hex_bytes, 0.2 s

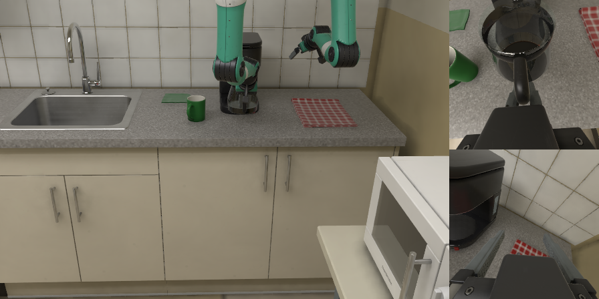R 330 461 1903, -13 50 86, 91 -29 31, 80. L 88 634 1729, -2 81 58, 100 0 3, 17. Base. Camera 1644, 1 44 90, 100 -1 0

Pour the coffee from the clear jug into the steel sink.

8008008008008008000006607F667C7A17FA868FFF800800800
